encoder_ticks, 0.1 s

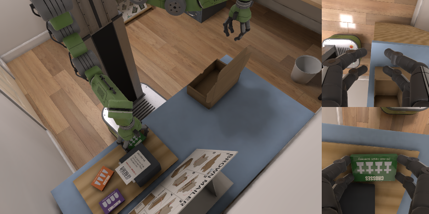R joints 10 -23 59 69 49 -133 -54, 442 -262 30, 0 1 -100, -5 100 1, 80, tips 19 -50 147, 18 46 147, -18 45 147, -18 -50 146. L joints 34 -9 69 56 80 -165 -136, 438 413 135, 0 -9 -100, 100 0 0, 30, tips 19 23 147, 18 -23 147, -18 -23 147, -18 23 147. Torso joints 740. Base. Camera 861 -408 939, -42 31 -85, 70 70 -9
2166,1783,2724,2834,2609,537,1430,80,19,-50,147,18,46,147,-18,45,147,-18,-50,146,2431,1948,2829,2683,2959,171,496,30,19,23,147,18,-23,147,-18,-23,147,-18,23,147,740,0,0,2048

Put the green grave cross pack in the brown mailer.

2134,1761,2852,2789,2691,423,1546,65,19,-45,147,18,33,146,-18,34,147,-18,-34,146,2432,1948,2829,2683,2959,171,495,30,19,23,147,18,-23,146,-18,-23,146,-18,23,146,740,0,0,2048
